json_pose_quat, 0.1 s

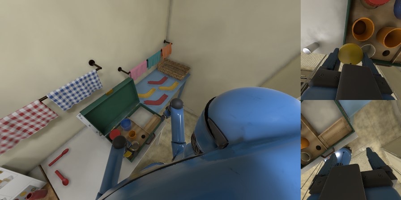R 398 -353 217, 17 0 -99, 0 -100 0, 94. L 350 29 119, 1 0 -100, 39 -92 0, 73. Base. Head -29 51. Camera 133 -37 925, 53 -31 -79, -49 -87 1
{"right": {"position": [0.398, -0.353, 0.217], "rotation": [0.002, 0.996, 0.000, 0.086], "gripper": 0.094}, "left": {"position": [0.350, 0.029, 0.119], "rotation": [0.000, -0.980, -0.201, -0.003], "gripper": 0.073}, "base": [0.000, 0.000, 0.000], "head": [-0.513, 0.888]}

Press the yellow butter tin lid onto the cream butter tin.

{"left": {"position": [0.363, -0.013, 0.115], "rotation": [-0.002, -0.980, -0.201, -0.002], "gripper": 0.064}}
